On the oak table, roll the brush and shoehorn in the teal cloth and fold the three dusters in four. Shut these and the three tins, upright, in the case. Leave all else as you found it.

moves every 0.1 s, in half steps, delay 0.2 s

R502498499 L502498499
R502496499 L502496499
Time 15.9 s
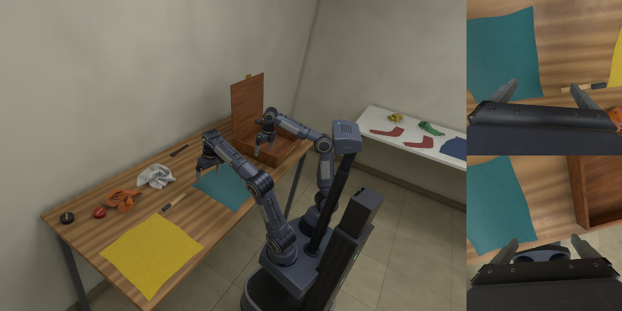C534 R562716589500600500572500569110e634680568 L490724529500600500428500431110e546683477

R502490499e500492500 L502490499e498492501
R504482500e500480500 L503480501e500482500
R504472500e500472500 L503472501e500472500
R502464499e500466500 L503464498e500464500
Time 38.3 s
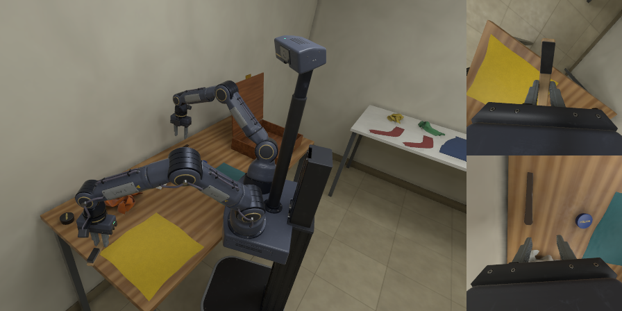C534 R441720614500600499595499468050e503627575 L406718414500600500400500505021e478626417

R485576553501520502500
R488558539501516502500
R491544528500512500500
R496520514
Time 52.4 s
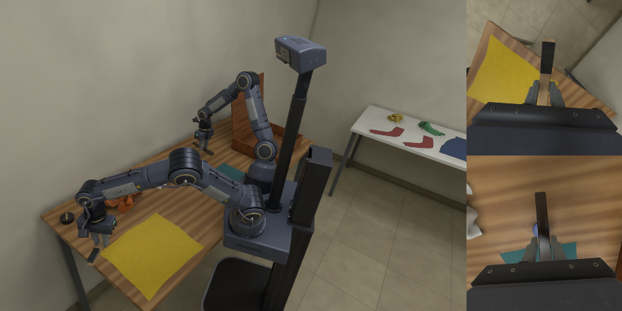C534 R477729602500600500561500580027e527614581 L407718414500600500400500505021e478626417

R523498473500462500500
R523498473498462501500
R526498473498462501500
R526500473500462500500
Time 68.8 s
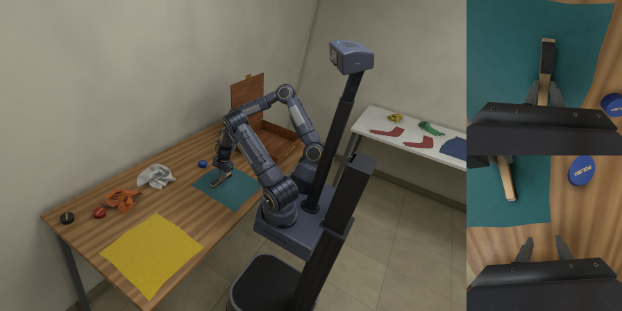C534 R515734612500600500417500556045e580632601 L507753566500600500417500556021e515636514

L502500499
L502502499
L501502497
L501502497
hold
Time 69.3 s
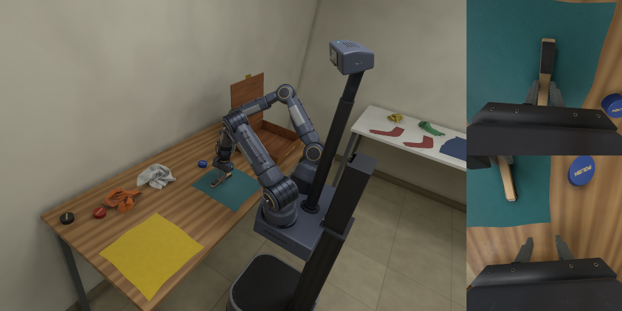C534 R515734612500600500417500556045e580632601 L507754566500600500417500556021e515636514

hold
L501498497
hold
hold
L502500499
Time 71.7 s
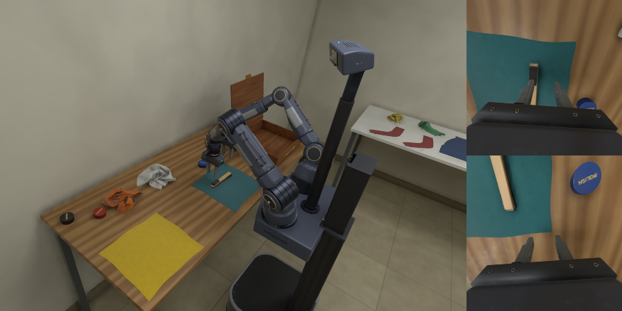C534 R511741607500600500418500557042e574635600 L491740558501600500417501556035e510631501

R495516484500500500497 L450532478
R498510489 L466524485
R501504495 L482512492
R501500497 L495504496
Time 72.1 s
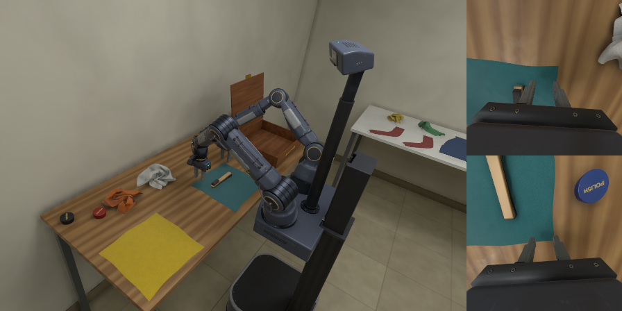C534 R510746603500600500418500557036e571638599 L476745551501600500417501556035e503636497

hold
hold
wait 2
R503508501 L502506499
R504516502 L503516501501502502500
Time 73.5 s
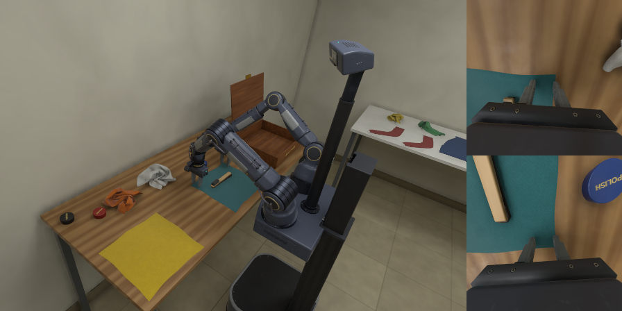C534 R510754604500600500417500556036e568642600 L474754551500600500418500557035e500642500

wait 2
R502500499 L503500501
R502502499 L503502501
R502504499 L502504499
R502506499 L501506497
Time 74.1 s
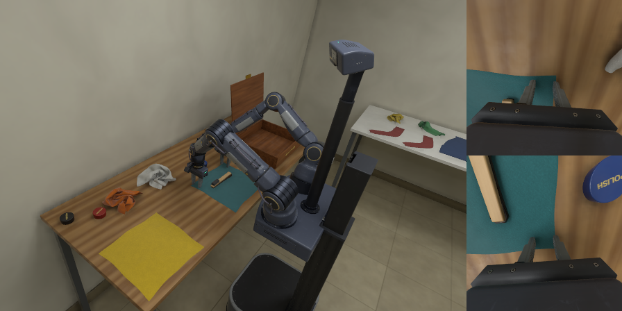C534 R510756604500600500417500556036e568643600 L474756551500600500418500557035e500643500

R502506499 L501506497
L501508497
R503506498500500500495 L501506497500500500496
L502506496
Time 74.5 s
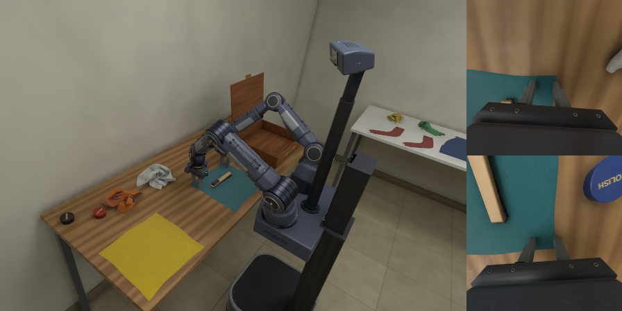C534 R510756604500600500417500556036e568644601 L474756551500600500418500557035e500643500

R505504497500500500494 L504506495498500501494
R507504496
R507504496500500500494 L507504496500500500494
hold
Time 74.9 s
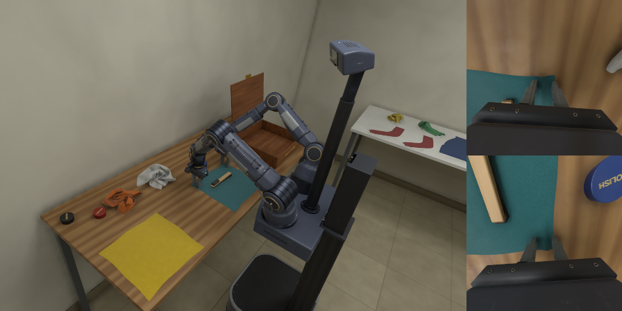C534 R510756604499600500417499556030e568643600 L474756551499600500418500557029e500643501

R507504496500500500494 L506504494500500500495
L506506494
R507504496500500500495 L506504494500500500495
R506504494
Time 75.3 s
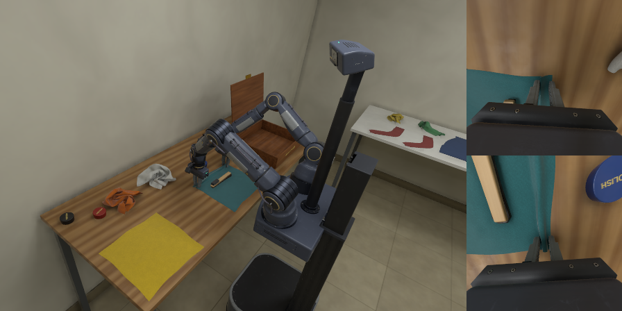C534 R511756604499600500417499556018e568643600 L475756551499600500418499557018e500643500

R506504494500500500497 L506506494500500500496
R507506496
R507504496500500500497 L506504494500500500497
L506504494
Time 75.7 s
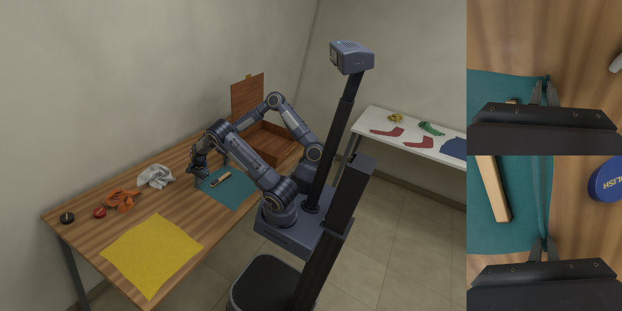C534 R511756603499600500417499556010e568643600 L475756550499600500418499557009e500642500

R507504496 L506506494
L506506494
R507506496499500498497 L508506493499500498497
R505504497499500498504 L506504494499500498504
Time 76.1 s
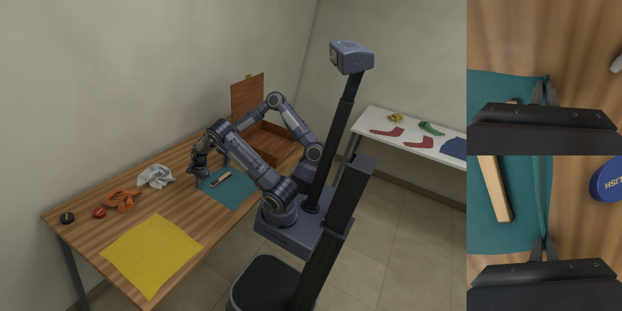C534 R512756603499600500417499556008e568642600 L476756550499600501418499557007e501642500

R505504497499500498504 L504506495500500500504
hold
hold
hold
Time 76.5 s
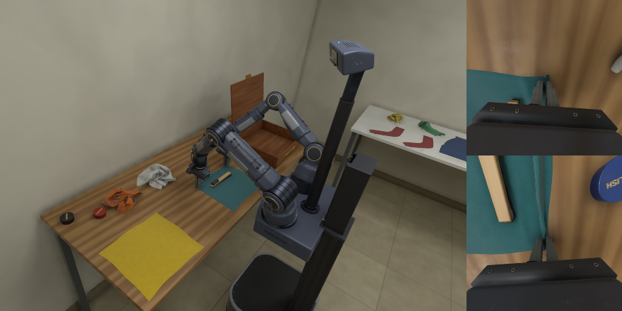C534 R512756603500600500417500556007e568642600 L476756550499600501418499557007e501641500

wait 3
Le505502513
Le521494532
Le532492544
Le537494548
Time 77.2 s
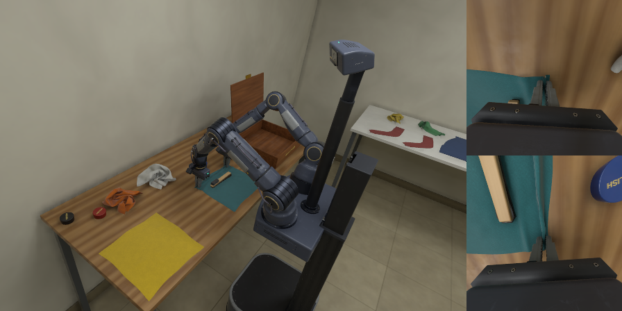C534 R512756603500600500417500556007e568642600 L476756550499600501418499557007e503640502

Le538496550
Le538500550
Le540504549
Le540508549
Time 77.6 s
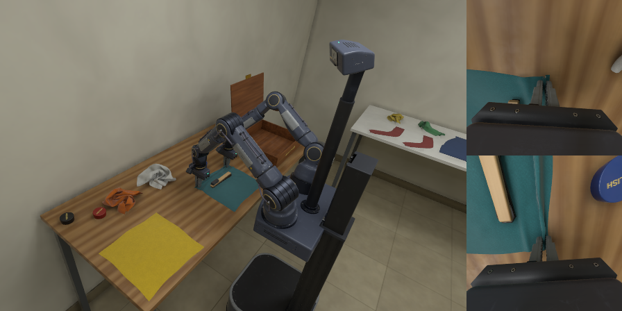C534 R512756603500600500417500556007e568642600 L476756550499600501418499557007e509638509

Le540510549
Le540514549
Le542518548
Le542524548
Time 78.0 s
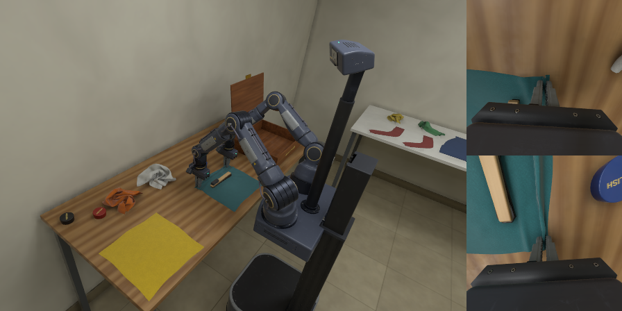C534 R512756603500600500417500556007e568642600 L476756550499600501418499557007e520638521

R505498497501500502500 L504500495
R507488496505500504500 L506490494502498503500
R508476493508502509500 L507478492505498509500
R508468493510502513500 L509468492509498511500
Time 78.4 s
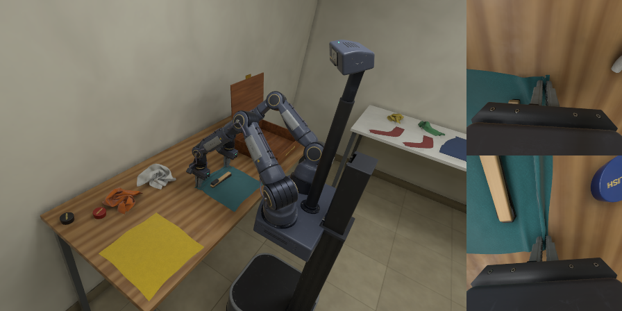C534 R513756603499600500417499556007e569642600 L476756550499600500418499557007e526640526

R510470494511500515500 L511468491510500513500
R511474491511498515500 L512474493509500516500
R515478489510500513500 L514480492509500516500
R515482489508500514500 L516482491509500516500
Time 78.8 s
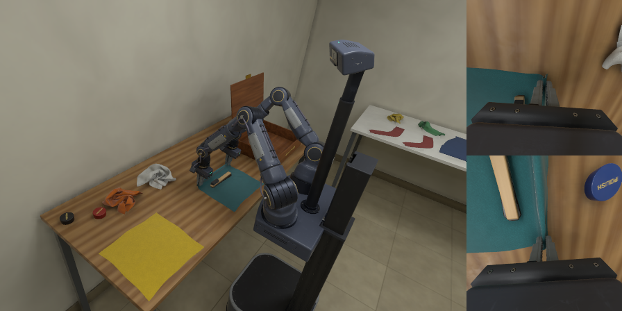C534 R514750601490599508418487556007e572634596 L478750548490599507418488556007e530633523

R515488489511500515500 L516486491511500515500
R515490489511500515500 L515490489510500513500
R512492489511500515500 L515492489510500513500
R512492489509500516500 L516492491509500516500
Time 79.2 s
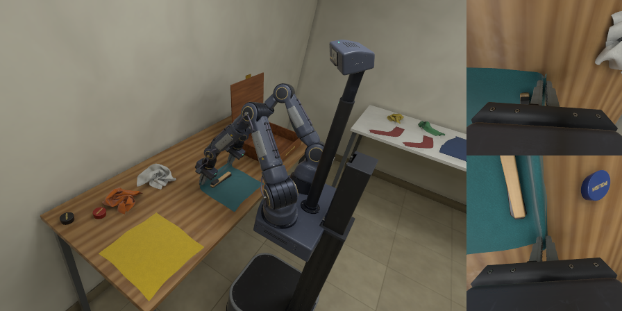C534 R517747599479597515420475554007e574626589 L481747547479597514420475554006e534626519

R514498487510500513500 L516494491509500516500
R514498487510500513500 L514494492508500514500
R517500485510500513500 L514496492510500513500
R517496485508500514500e449520349 L516496491511500515500
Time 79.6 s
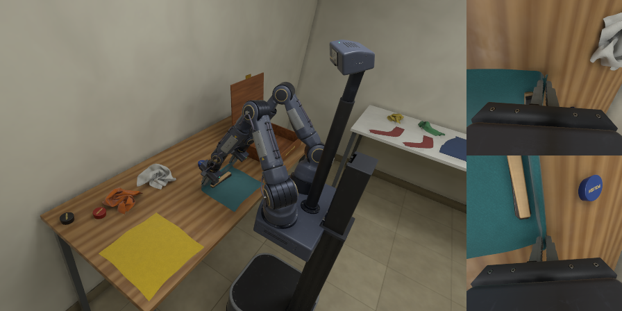C534 R520746597468592522424461552007e568621570 L484745545468592521423462552006e534621514

R513494490508502514500 L515498489509500516500
R511494491511500515500 L514498492509500516500e473500477
R512498493512500516500 L514500492509500516500e466504478
R511500491512500516500 L516502491511500515504e469508486
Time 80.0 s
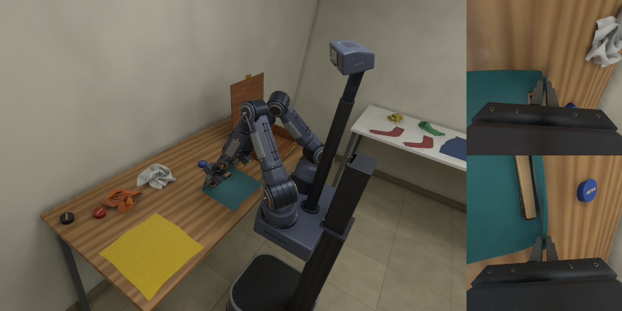C534 R522745594461588527428452550007e561624547 L487745543459587527428451549002e532620510

R512502493511500515500 L515502494510500513500e474512494
R512502493510500513500 L515504494509500511500
R510502494508500509500 L513504495506502510500
R509504495505500509504 L510502497505500509500
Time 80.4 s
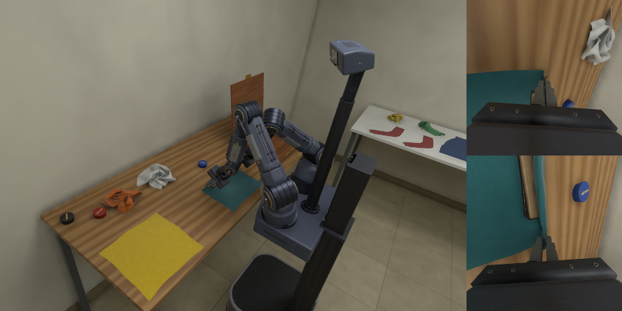C534 R525745593451580534434441545007e555635526 L489745542451581533433441545002e526621507

R508502498503500505504 L506500499503500505500
hold
hold
hold
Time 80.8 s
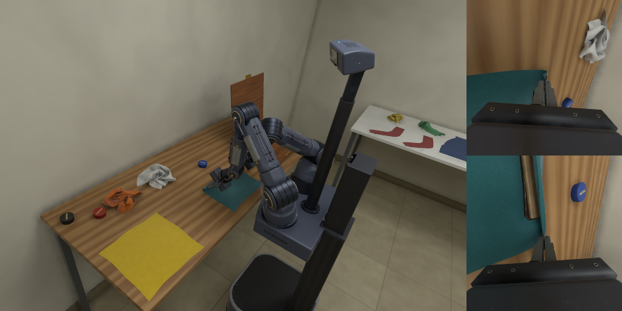C534 R526746592447577537437436543002e553642519 L491746541447577535436436543002e523623508

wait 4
R503500501
hold
hold
hold
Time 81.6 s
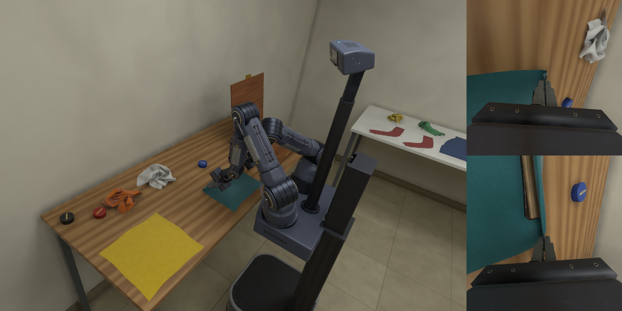C534 R526746592447577536436436543002e554642519 L491746541447577535436437543002e523623508

L503500498
R503502498 L505500497
R507504496 L507502496501500502500
R509506495 L507502496
R510506494 L507504496e486508492
R510506494 L510504497e481508488
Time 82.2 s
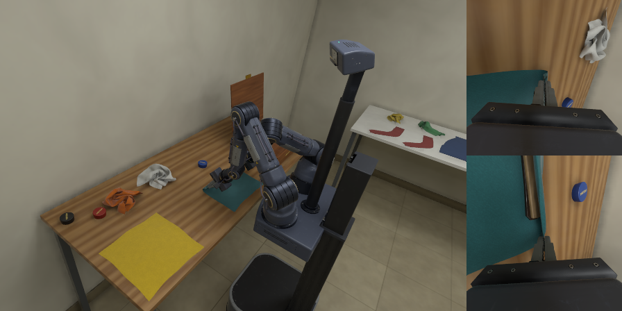C534 R526747592447577536436436543002e553643518 L492746541447577536436436543002e523624508

R508506493 L507502496e483506491
R508506493499500503500 L507500496e489504497
R509506495 L507502496e494506501
Le498504501
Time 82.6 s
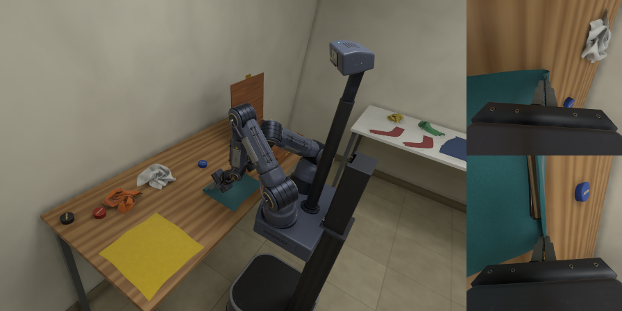C534 R528748590447577536437436543002e553646516 L493747540447577536436436543002e520625506

L504500500
R502498499 L503498501501500502500
hold
L502500499
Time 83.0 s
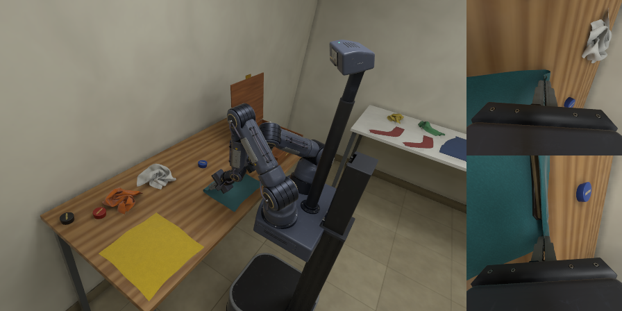C534 R529749590447576536437435543002e552647516 L493748539447577536436436543002e519625507

R503500501500500500524 L502500499500500500524
hold
R502498499
R502498499 L502498499
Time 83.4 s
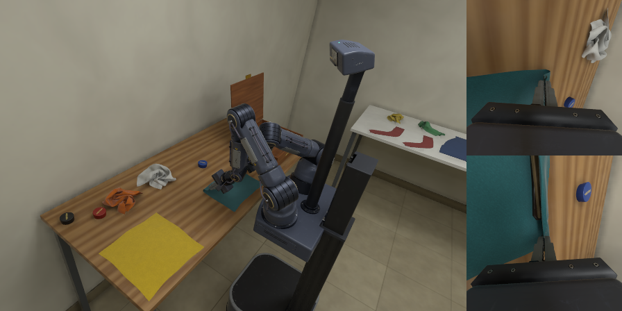C534 R529749590447576536437435543002e552647516 L494748540447576536437435543003e519626507

hold
hold
hold
hold
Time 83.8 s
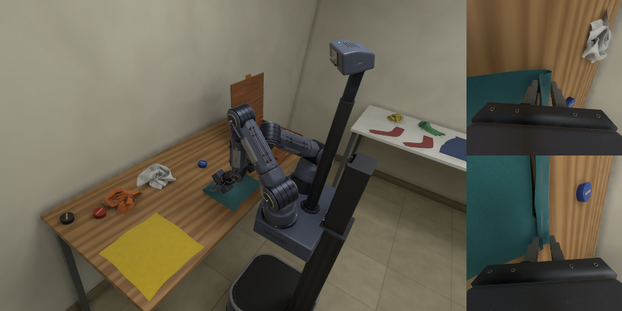C534 R529749590447576536437435543026e552647516 L494748539446576536437435543026e519626507

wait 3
R510496494498500497510e504492500 L509496492498500497510
R521494488496500493500 L519494484496500493500
R529490483494500490500 L526492478494502490500
R535490480492500486500 L529492474492502486500
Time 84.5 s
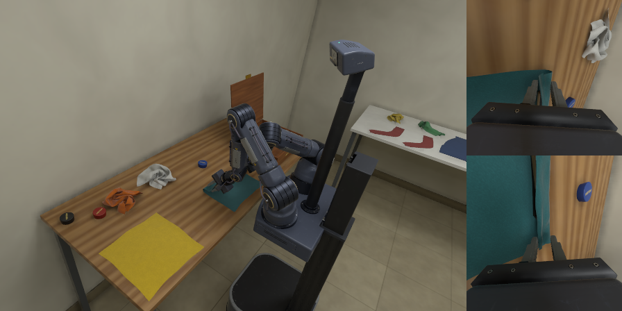C534 R530749589448578535436437544026e553645516 L494747538448578535436437543026e520624506

R533490481491500484500 L529492474489500485500
R528492484489500485500 L526492480490500487500
R524492486489500485500 L525492483490500487500
R523490484490500487500 L524492481489500485500
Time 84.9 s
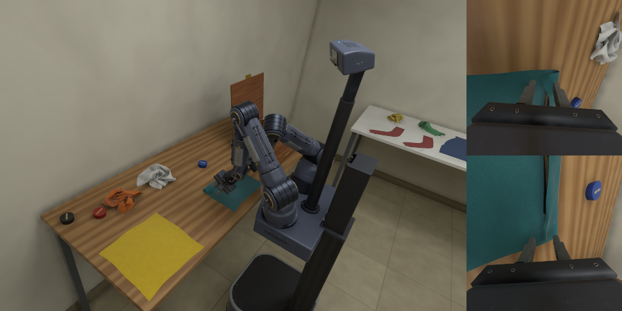C534 R536747585455583532431445547036e557636519 L499746534455583531431445547036e523620502

R523492484490500487500 L522492482491500484500
R523492484491500484500 L520492483491500484500
R521492485491500484500 L520494483489500485500
R521492488489500485500 L520494486490500487500
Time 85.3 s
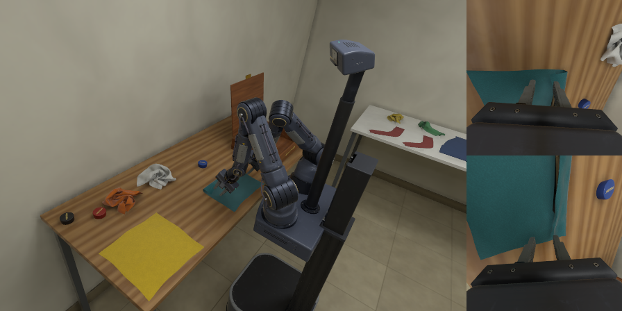C534 R540746582463590525426456551036e563625529 L504745530464590525426456551036e529615500

R520496486488500484500 L519494489490500487500
R515494489489500485500 L516494491490500487500
R510494494493500488500e554480640 L512494493492500486500
R506490494494500490500 L509494492493500488500
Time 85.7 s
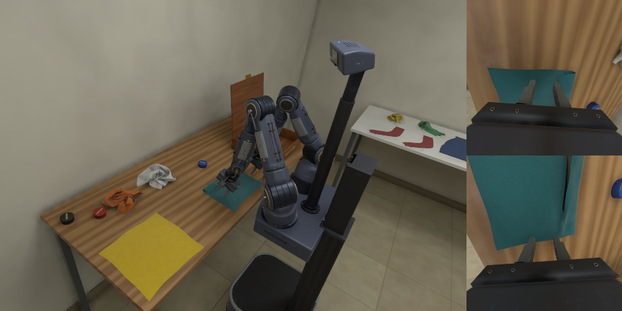C534 R544744579474595518421469554036e572614547 L508744527473595518422468554036e538612502

R502490499496500493500 L506494494493500492500
R503494498494500494500 L505496497494500494500
hold
hold
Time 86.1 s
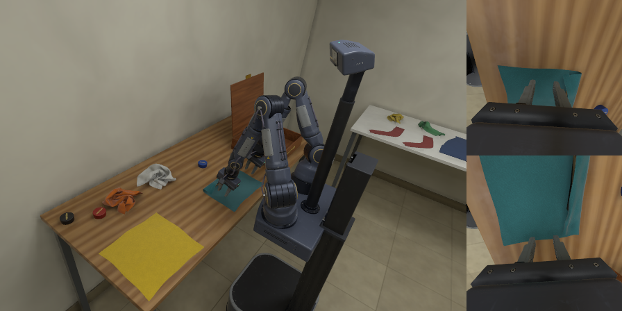C534 R546743579481597513420477555036e583612572 L510742526481597513420477555036e546612506

hold
hold
hold
hold
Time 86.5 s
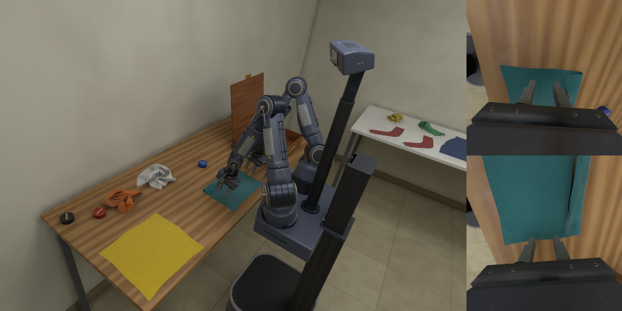C534 R546743578483598512419479555036e584612575 L510742526483598512419479556036e547612507

R513500490498500497494 L513500490498500497494
R526502480497500495500 L526502480497500495500
R538506473495500491500 L538506473495498491500e507500505
R543510470494498490500 L542512469494498490500e508504509
R544516472493500488496 L541518471491500489494e497508511
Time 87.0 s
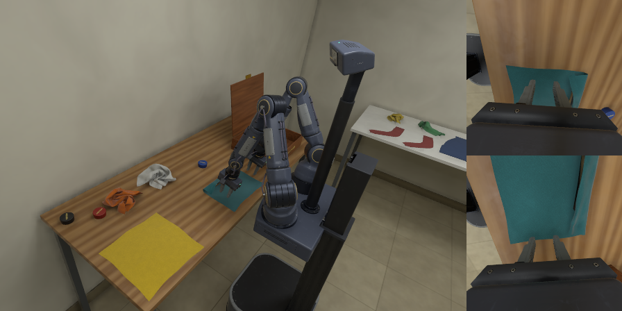C534 R549743576486598510419483556030e585612576 L513743523486598510419482556036e548612507

R540522474491500489500 L539522472491500489500e488510511
R536524474491500489500 L534524475493500488500e483514515
R533526476494500490500 L531526477494500490500e477516516
R527528482495500491500 L525528483495500491500e469520514
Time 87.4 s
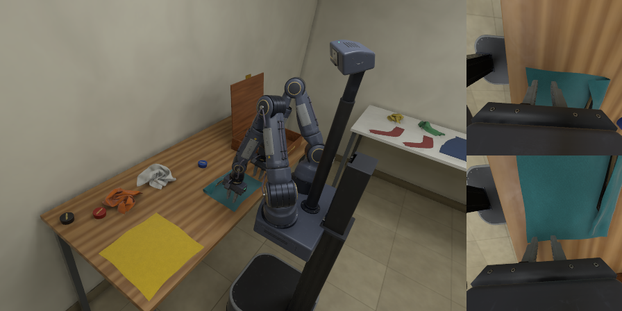C534 R558748569495600503417494556026e582614578 L523748517495600504417494556026e546614510

R521530485497500495500 L518530487497500495500
R516528491498500497500 L513526490498500497500
R511520491 L509520492498500497500
R507510496499500498500 L505512497
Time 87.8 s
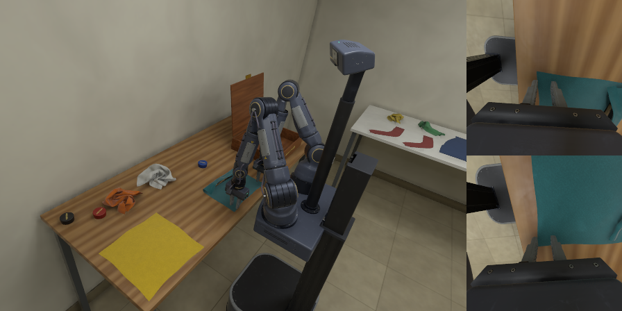C534 R563753567499600501417499556026e576617576 L526753514499600501417499556026e541617512

hold
R500500500
L502498499
hold
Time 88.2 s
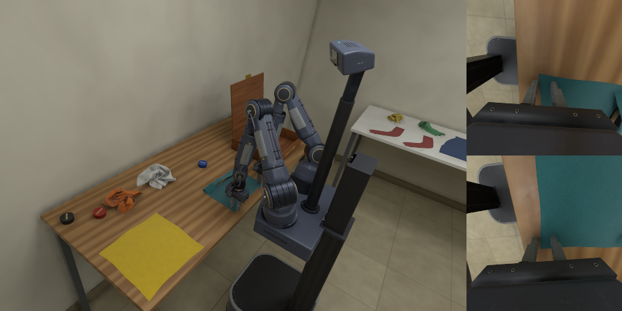C534 R563755566500600500417500556026e572619574 L527756514500600500417500556026e537619513

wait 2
R502502499 L502502499
hold
R502502499 L502504499
R502502499500500500495 L500502500500500500495
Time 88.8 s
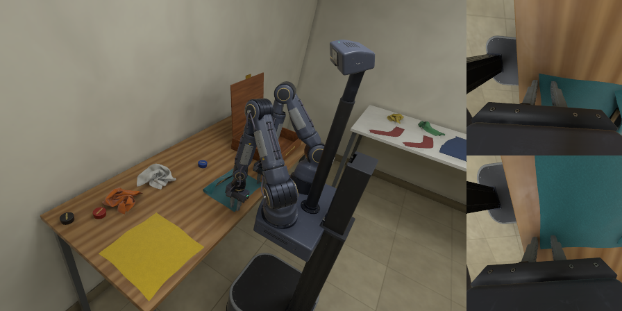C534 R563756566501600500417500556026e571620573 L527756514500600500417500556026e536620513

R500504500 L500504500
R498504501500500500494 L498504501500500500494
R498502501500500500496 L500502500500500500496
R498502501500500500494 L498502501500500500494
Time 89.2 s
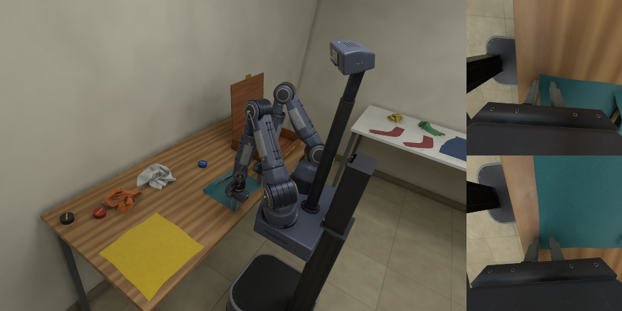C534 R563756566500600500417500556020e571620573 L527756514500600500417500556020e536620513

R498502501
R498502501500500500496 L498504501500500500495
L498502501
R498502501500500500497 L500502500500500500497
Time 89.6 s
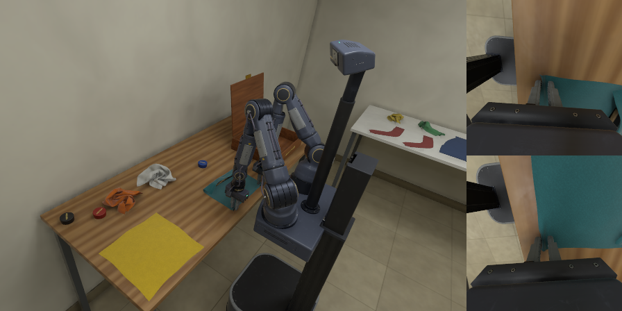C534 R563756567500600500417500556009e571620574 L526756514500600500417500556009e536620513

R497502502 L498502501
R497502502500500500497 L498502501500500500497
L498502501
R498502501 L498502501
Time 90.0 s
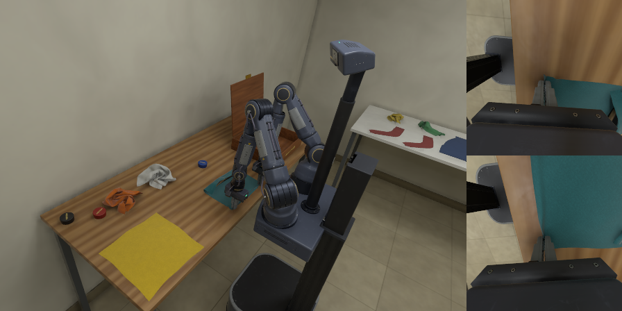C534 R562756567500600500417500556002e571620575 L526756515500600500417500556002e537620513

L498504501500502500504
hold
R500502500500500500504 L500502500
hold
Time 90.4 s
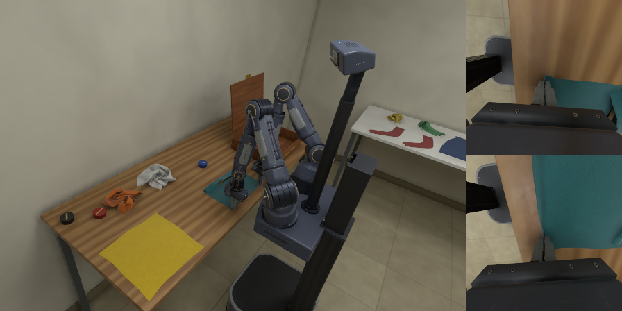C534 R562756567500600500417500556002e572620576 L525756515500600500417500556002e537620514

hold
hold
hold
hold
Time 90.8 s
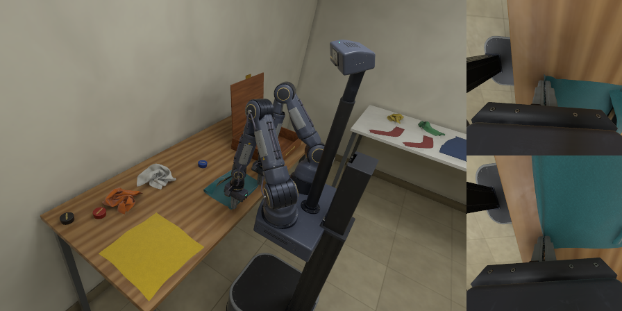C534 R562756567500600500417500556002e572620576 L525756515500600500418500557002e537620514

hold
hold
hold
hold
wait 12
